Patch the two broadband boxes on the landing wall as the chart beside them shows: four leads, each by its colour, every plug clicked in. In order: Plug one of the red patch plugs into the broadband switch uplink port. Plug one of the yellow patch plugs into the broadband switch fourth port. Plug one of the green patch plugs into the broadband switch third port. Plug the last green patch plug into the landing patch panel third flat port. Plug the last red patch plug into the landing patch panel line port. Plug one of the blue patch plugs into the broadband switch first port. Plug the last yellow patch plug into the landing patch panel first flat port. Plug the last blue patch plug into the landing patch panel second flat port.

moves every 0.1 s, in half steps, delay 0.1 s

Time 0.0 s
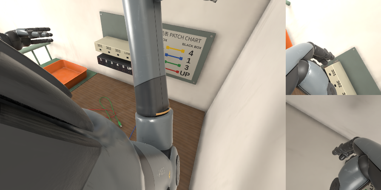C543 R536498368496498600597523504096t517487622i529606624m506607625r482607621e511573277 L403555400589505545545478413096t517513622i529394624m506393625r482393621e328549281

hold
R500502500 L500502500
R500508500e500508500 L500508500e500508500
R500516500e500518502 L500516500e500518500
R500524500e500526502 L500524500e500528500
R500532500e500532502 L500532500e500534500
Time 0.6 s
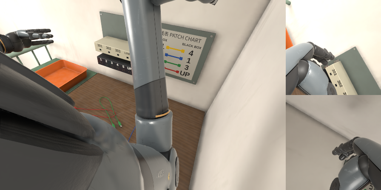C543 R536502368496498600597523504096t517487622i529606624m506607625r482607621e511577277 L403558400589505545545478413096t517513622i529394624m506393625r482393621e328552281

R500540500e500540500 L500540500e500540500
R500546500e499544496 L500546500e500542500
R500552500e496546491 L500552500e498540500
R500550500e496546493 L500550500e499538502
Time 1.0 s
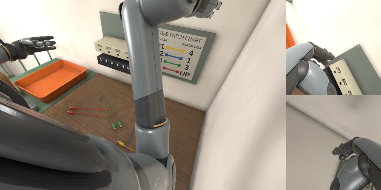C543 R536512368496498600597523504096t517487622i529606624m506607625r482607621e510586275 L403568400589505545545477413096t517513622i529394624m506393625r482393621e328561282

R500542500e498542499 L500542500e498540500
R500538500e500540502 L500538500e500540500
R500540500e500540500 L500540500e500540500
R500540500e500540500 L500538500e500540500
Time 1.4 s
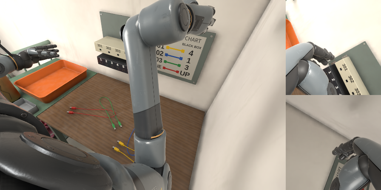C543 R536521368496498600597523504096t517487622i529606624m506607625r482607621e510595275 L403577400589505545545478413096t517513622i529394624m506393625r482393621e327570282

R500540498e500540500 L500540498e500540500
R500538498e500540502 L500540498e500542500
R500540500e500542500 L500542500e500542500
R500540500e500540500 L500540500e500542500
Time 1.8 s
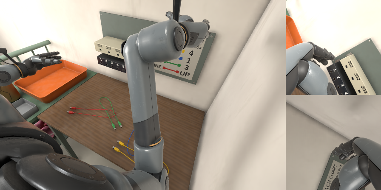C543 R536529368496498600597523504096t517487622i529606624m506607625r482607621e510604275 L403585400589505545545478413096t517513622i529394624m506393625r482393621e327579282

R500540500e500540500 L502538500e500542500
R502542500e500542498 L502540500e500540500
R502542500e500540500 L500540500e500540500
R500540500e500540502 L500540500e500542500
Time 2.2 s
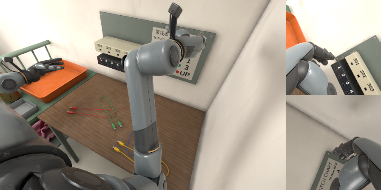C543 R536538368496498600597523504096t517487622i529606624m506607625r482607621e510613275 L403594400589505545545477413096t517513622i529394624m506393625r482393621e327588282

R500540500e500540502 L500540500e500540500
R500540500e500540502 L500540500e500542500
R500540500e500542500 L500542500e500542500
R500542500e500542500 L500542500e500540500
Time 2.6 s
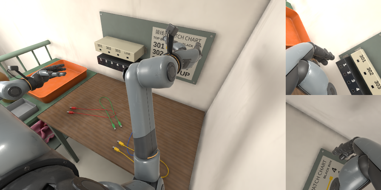C543 R536547368496498600597523504096t517487622i529606624m506607625r482607621e510622275 L403603400589505545545478413096t517513622i529394624m506393625r482393621e328597282

R500542500e500542498 L500542500e500540500
R500538500e502538501 L500538500e500540500
R500538500e500540500 L500538500e500540500
R500540500e500540500 L500538500e500540500
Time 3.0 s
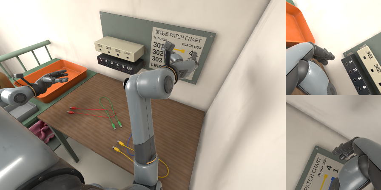C543 R536556368496498600597523504096t517487622i529606624m506607625r482607621e510631275 L403612400589505545545478413096t517513622i529394624m506393625r482393621e327605282

R500540500e500540500 L500540500e500540500
R500540498e500540500 L500540500e500540500
R500540498e500540500 L500540500e500540500
R500538500e500540502 L500538500e500540500
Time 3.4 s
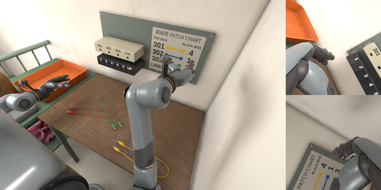C543 R536564368496498600597523504096t517487622i529606624m506607625r482607621e510640275 L403621400589505545545478413096t517513622i529394624m506393625r482393621e327614282

R500536500e503538503 L500536500e501542498
R500532500e504536507 L500532500e501542498
R500524500e504530509 L500524500e501536498
R500514500e503518505 L500514498e501522498
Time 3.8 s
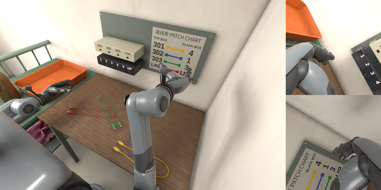C543 R536572368496498600597523504096t517487622i529606624m506607625r482607621e511647277 L403628400589505545545478413096t517513622i529394624m506393625r482393621e328623282

R500506500e500508502 L500508498e502508500
L500504500
hold
hold
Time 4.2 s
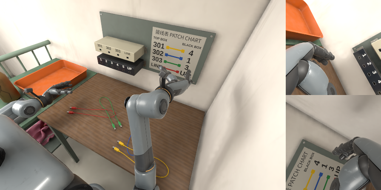C543 R536573368496498600597523504096t517487622i529606624m506607625r482607621e511648277 L403629400589505545545478413096t517513622i529394624m506393625r482393621e328624281

hold
B507500494
B521500482
B532499471
R511510511 B534499469
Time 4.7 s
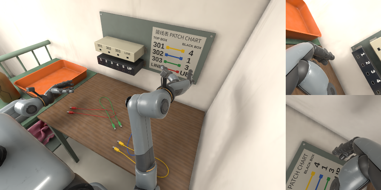C543 R544572368501498600597523500096t517487622i529606624m506607625r482607621e516648280 L413629407591505541541478411096t517513622i529394624m506393625r482393621e333624292

R507506504 L507502504 B525499478
R496496493 L496496495
L490494489
hold
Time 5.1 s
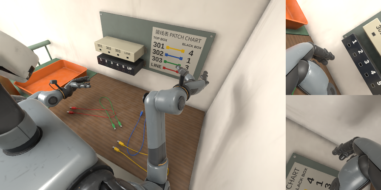C543 R554574370505498600597523496096t517487622i529606623m506607625r482607621e520648281 L424630414593506537537477410096t517513622i529394624m506393625r482393621e338624302

hold
hold
hold
hold
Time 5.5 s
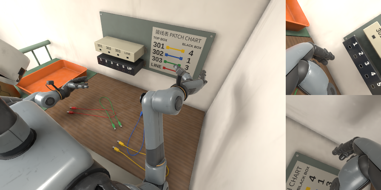C543 R553574370504498600597523496096t517487622i529606623m506607625r482607621e519648281 L423630414593506537537477410096t517513622i529394624m506393625r482393621e338624301

hold
hold
hold
hold
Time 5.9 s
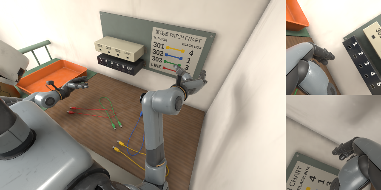C543 R552573370505498600597523496096t517487622i529606623m506607625r482607621e519648281 L422630413593505537537478410096t517513622i529394624m506393625r482393621e338624301

Lm500513500r500505501
Lm500539491r502527499
Li500501500m500556469r505559478
Lm500546455r504558453
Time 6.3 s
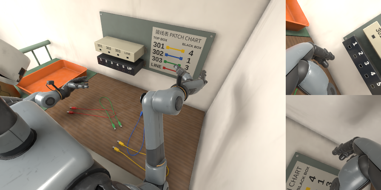C543 R552573370505498600597523496096t517487622i529606623m506607625r482607621e519648281 L422629413593505537537478410088t517513622i529394624m506422620r484412621e338624301

Lm500522462r502534450
hold
Lm500501493r500500490
Lr500500496
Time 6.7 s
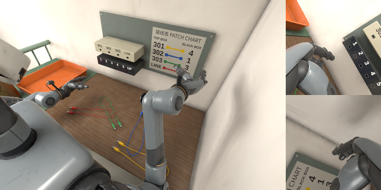C543 R552573370505498600597523496096t517487622i529606623m506607625r482607621e519648281 L422629413593505537537478410071t517513622i529395624m506456576r487460569e338624301

L502500499497500499500t500496501i499509501
L504502501493502498500t500490502i499515502
L506506500484506497500t500490501i499515501
L509510501473508494500t500488500i499513500
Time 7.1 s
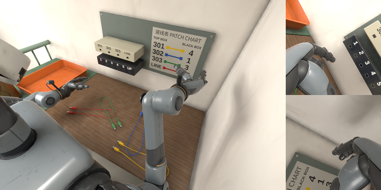C543 R552573370505498600597523496096t517487622i529606623m506607625r482607621e519648281 L423630413593506536536474410058t517506623i528407625m506456575r487460567e337624303

L514514504462510494500t500488500i499511500
L518516504453514491500t500487500i499512500
L522520503448514490500t500486500i499512500
L522522503444510489500t500488500i499512500
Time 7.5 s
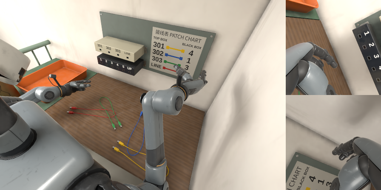C543 R552573370505498600597523496096t517487622i529606623m506607625r482607621e519648281 L427634413597510523525441423032t517489624i526424625m506456575r487460567e334622312

L522522501444506491500t500491500i500506500
L521522499444502491500t500493500i500504500
L519524500443500494500t500499500i500503499
L519524500442496496500t500492499i499513497m500500499r500500499
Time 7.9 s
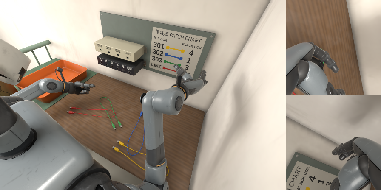C543 R552573370505498600597523496096t517487622i529606623m506607625r482607621e519648281 L431639413598512517519416450020t517480624i526431625m506456575r487460567e333620326

L516522499443492500500t500498500i500501500m500500501r500499500
L515522499444490504500i500498501m500500501
L512520498446486508500t500499500i501494501r500500501
L509520497447484512500
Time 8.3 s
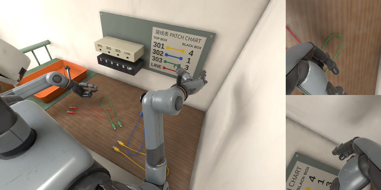C543 R552573370505498600597523496096t517487622i529606623m506607625r482607621e519648281 L434645413596522517523403497015t517477623i525433625m506456575r487459567e334615340

L508520497448482515500i500499500
L506518498451478518500m500500499
L503518497453476522500
L501518496455474524500
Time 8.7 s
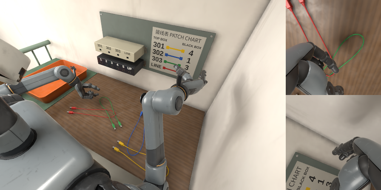C543 R552573370505498600597523496096t517487622i529606623m506607625r482607621e519648281 L435649412590540520532411532014t517475623i525432625m506456575r487460567e337608354

L499516496458472527500
L496514495462470530500
L494514496465468533500
L492514496467468534500
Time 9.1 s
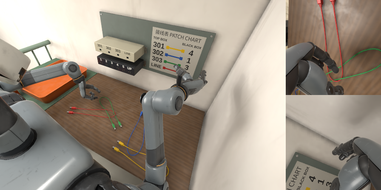C543 R552573370505498600597523496096t517487622i529606623m506607625r482607621e519648281 L434653411573564523538433564014t517475623i525432625m506456575r487460567e342601365

L491512497470466536500
L488512496474464536500
L485512494477464537500
L485512494479464539500
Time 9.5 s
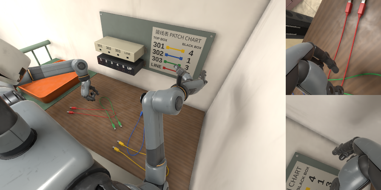C543 R552573370505498600597523496096t517487622i529606623m506607625r482607621e519648281 L430657411546586523533459585014t517475623i525432625m506456575r487460567e349600374

L484512495482462542500
L482512496484462541500
L480512496486462541500
L478514497491460541500
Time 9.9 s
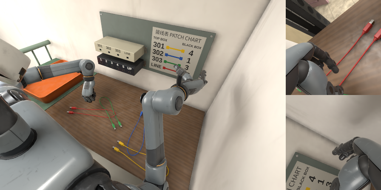C543 R552573370505498600597523496096t517487622i529606623m506607625r482607621e519648281 L425660410512597520517479596014t517475623i525432625m506456575r487460567e357603379

L475512496493460542500e526496521
L475512496493460542500e522484520
L472510497495460542500e521484518
L469512496497460541500e518486515
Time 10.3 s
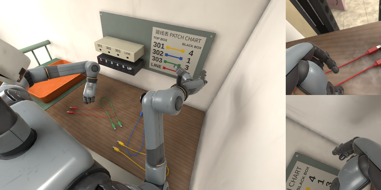C543 R552573370505498600597523496096t517487622i529606623m506607625r482607621e519648281 L419662409475596513493485599014t517475623i525432625m506456575r487460567e362601384

L469516496499462540500e517492513
L470520498500464538500e514496510
L474526498500470532500e513498508
L480530498501478523500
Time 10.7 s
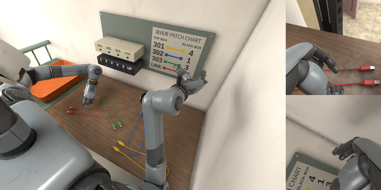C543 R552573370505498600597523496096t517487622i529606623m506607625r482607621e519648281 L410667408443582500469479593014t517475623i525432625m506456575r487460567e365600386

L487532500501486515500
L493528498
L499518498501498502500
L500508500
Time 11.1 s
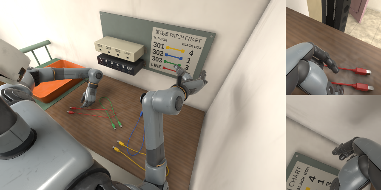C543 R552573370505498600597523496096t517487622i529606623m506607625r482607621e519648281 L408672407438578496465476591014t517475623i525432625m506456575r487460567e367602386

hold
hold
L487502500
L472504499
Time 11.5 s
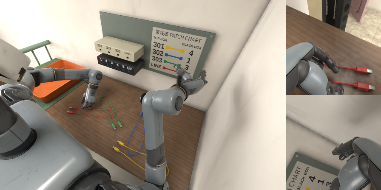C543 R552573370505498600597523496096t517487622i529606623m506607625r482607621e519648281 L408672407438578496464476590014t517475623i525432625m506456575r487460567e366602386

L455506498
L446508497
L448510496
L459512497
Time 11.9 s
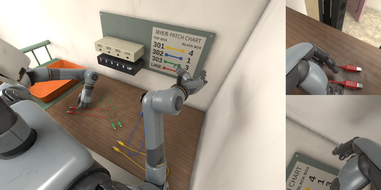C543 R552573370505498600597523496096t517487622i529606623m506607625r482607621e519648281 L398674407438578496464476590014t517475623i525432625m506456575r487460567e360599383

L478516499
L494518500
L500514500
L500510500
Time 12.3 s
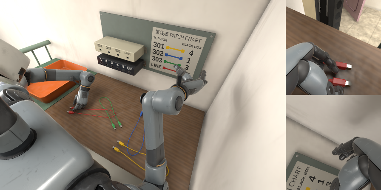C543 R552573370505498600597523496096t517487622i529606623m506607625r482607621e519648281 L394678407438578496464476590014t517475623i525432625m506456575r487460567e359599382

L500504500502500499500
hold
hold
L500502500
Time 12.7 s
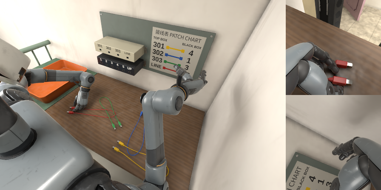C543 R552573370505498600597523496096t517487622i529606623m506607625r482607621e519648281 L394678407438579497464476590014t517475623i525432625m506456575r487460567e359600382

L500506500
L500508500
L500500500
hold
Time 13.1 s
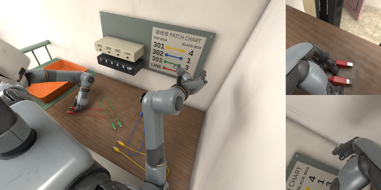C543 R552573370505498600597523496096t517487622i529606623m506607625r482607621e519648281 L394679407438579497464476590014t517475623i525433625m506456575r487460567e360600382

hold
hold
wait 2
Li500501500
L499500498498498501500t500496500i500504500
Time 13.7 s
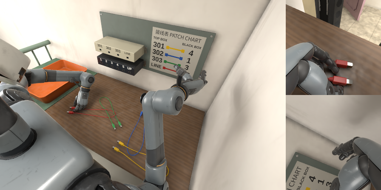C543 R552573370505498600597523496096t517487622i529606623m506607625r482607621e519648281 L394679407438579497464476590014t517475623i525433625m506456575r487460567e360600382

hold
Li500504500
Lt500497500i500504500
Lt500497500i500504500
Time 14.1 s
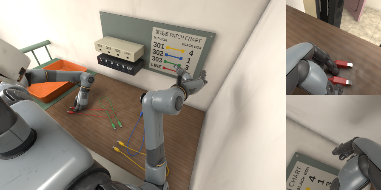C543 R552573370505498600597523496096t517487622i529606623m506607625r482607621e519648281 L394679407438578496464476590008t517471623i525438625m506456575r487460567e360600382

Li500505500
Lt500497500i500505500
Lt500497500i500505500
Lt500499500i500502499
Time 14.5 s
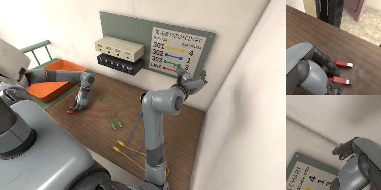C543 R552573370505498600597523496096t517487622i529606623m506607625r482607621e519648281 L394679407438578496464476590003t517469623i524442625m506456575r487460567e360600382

Lt500494498i499507497m500500499r500500498
Lt501488496i499512495m500500497r500500497
Lt501486496i499513495r500500497
Lt502487496i499513495m500500497r500500497
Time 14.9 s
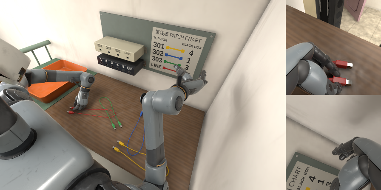C543 R552573370505498600597523496096t517487622i529606623m506607625r482607621e519648281 L394679407438578496464476590001t516467623i524444624m506456572r487460564e360600382

Lm500500497r500500497
Lm500500497r500500497
L500498500m500500497r500500497
L500492500
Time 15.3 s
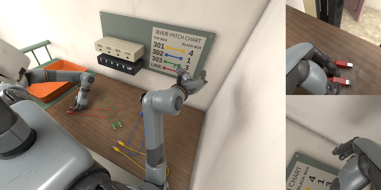C543 R552573370505498600597523496096t517487622i529606623m506607625r482607621e519648281 L394679407438578496464476590001t516467623i524444624m506456568r487460561e360600382

L500482500m500500497r500499497
L503466501501502497500
L510454505503506495500m500500497r500499498
L527446510506512487500
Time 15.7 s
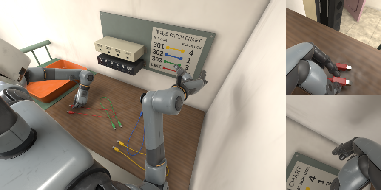C543 R552573370505498600597523496096t517487622i529606623m506607625r482607621e519648281 L395671408440580499466476591001t516467623i524444624m506456565r487459557e358596382

L543444515513518481500
L560448520518526473500t504487497m500499499r500499499
L574454526520534466500
L579456526521536461500
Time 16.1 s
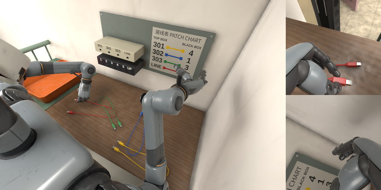C543 R552573370505498600597523496096t517487622i529606623m506607625r482607621e519648281 L408661412458589518477471593001t517467623i524444625m506455564r486458557e357591382

L580458524523538461500
L579460522525538460500
L576460519525538460500
L573460516524538458500
